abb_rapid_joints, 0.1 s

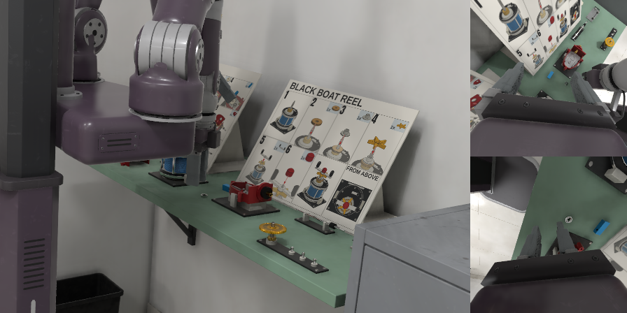R joints -44 44 12 117 -1 6 100, 299 44 58, 1 1 -100, 82 58 2, 33. L joints 18 15 27 117 80 44 30, 425 147 218, 35 -61 -71, -87 -50 1, 94. Torso joints 708. Base. Camera -615 -1272 511, 59 77 -24, 80 -59 8
T_ROB_R: MoveAbsJ [-44.4,44.1,11.5,117.3,-1.1,6.1,100.3], vmax, fine, tool0;
T_ROB_R: g_MoveTo 33.2;
T_ROB_L: MoveAbsJ [18.1,15.0,27.4,117.0,80.1,44.5,29.9], vmax, fine, tool0;
T_ROB_L: g_MoveTo 94.0;
Set_torso [708.3];
Set_base [0.0,0.0,0.0];

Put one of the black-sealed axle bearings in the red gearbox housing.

T_ROB_R: MoveAbsJ [-43.4,46.4,9.6,112.6,0.0,10.5,91.2], vmax, fine, tool0;
T_ROB_L: MoveAbsJ [18.1,15.1,27.4,116.9,80.1,44.5,29.9], vmax, fine, tool0;
Set_base [0.2,-0.1,0.0];
